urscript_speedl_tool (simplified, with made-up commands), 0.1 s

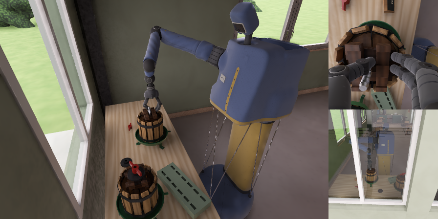R -117 787 1253, 2 100 0, 97 -2 23, 33, tips 0 -29 176, 15 26 178, -15 27 178. Base. Camera 1095, -2 54 84, 100 4 0

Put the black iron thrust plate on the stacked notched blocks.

speedl(in_tool([-0.005, 0.001, -0.167, 0.00, 0.00, 0.00]), a=5)
rq_move(180)
set_thumb([0.000, 0.000, 0.000])
set_index([0.000, 0.000, 0.000])
set_middle([0.000, 0.000, 0.000])
set_base([0.000, 0.000, 0.00])
